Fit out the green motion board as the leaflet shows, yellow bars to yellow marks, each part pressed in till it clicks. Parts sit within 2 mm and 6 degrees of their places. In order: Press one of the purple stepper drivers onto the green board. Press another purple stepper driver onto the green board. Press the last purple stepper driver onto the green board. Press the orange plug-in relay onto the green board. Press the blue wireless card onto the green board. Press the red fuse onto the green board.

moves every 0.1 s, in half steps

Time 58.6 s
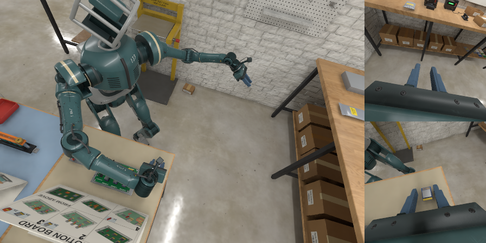C556 R499714331521567571596501471040e421661324 L638693458577555467461499408027e537692512

R502514504
hold
R500502500
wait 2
R500500500500500500460
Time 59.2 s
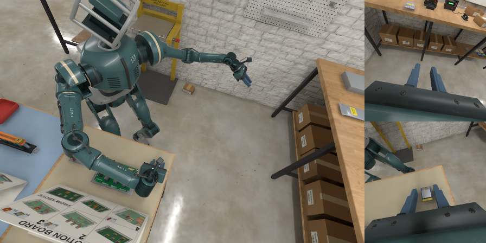C556 R499716331521567571596501471039e422662324 L638693458577555467461499408027e537692512

hold
hold
hold
hold
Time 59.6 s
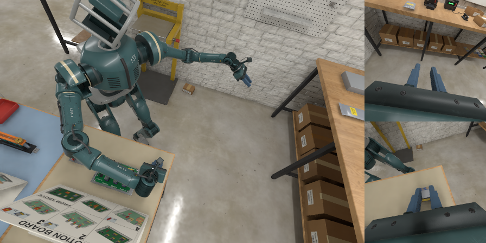C556 R499716331521567571596501471021e422662324 L638693458577555467461499408027e537692512

hold
R500488500
R500468500
R498446496
R497432489
